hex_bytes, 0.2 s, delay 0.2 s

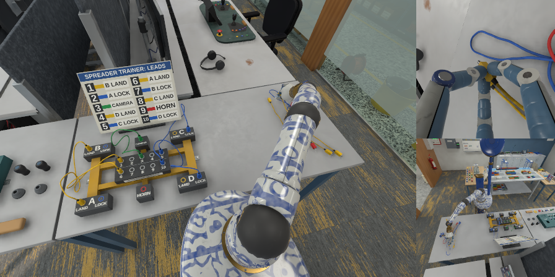R 408 721 818, -7 71 70, 6 71 -70, 5, tips 0 -7 144, 12 4 146, -12 4 146. Base. Camera 1584, 0 81 58, 100 0 0

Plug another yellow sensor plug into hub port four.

7FC8027CD7FD7F67CEFFF8008008007F4801800800800800800800800
